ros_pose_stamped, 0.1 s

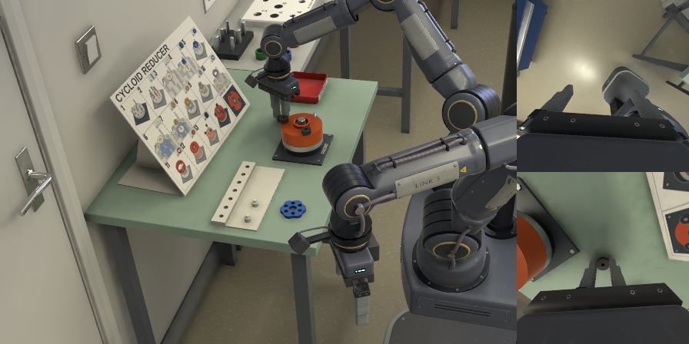R 560 -299 24, 0 0 -100, 88 -47 0, 24. L 202 460 200, 0 0 -100, 47 -88 0, 110. Base. Camera -10 1367 1186, 29 -74 -61, -95 -30 -9
right_pose: {position: {x: 0.5601, y: -0.2985, z: 0.0240}, orientation: {x: -0.859, y: -0.513, z: -0.001, w: 0.000}}
right_gripper: {position: 0.0236}
left_pose: {position: {x: 0.2023, y: 0.4605, z: 0.2002}, orientation: {x: 0.970, y: 0.244, z: 0.001, w: 0.002}}
left_gripper: {position: 0.1100}
base: {forward: 0.0000, left: 0.0000, turn_left: 0.000}

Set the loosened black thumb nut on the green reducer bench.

right_pose: {position: {x: 0.5604, y: -0.2986, z: 0.0240}, orientation: {x: -0.859, y: -0.513, z: -0.002, w: 0.000}}
right_gripper: {position: 0.0356}
left_pose: {position: {x: 0.2024, y: 0.4604, z: 0.2002}, orientation: {x: 0.970, y: 0.244, z: 0.001, w: 0.002}}
base: {forward: 0.0001, left: 0.0000, turn_left: 0.000}
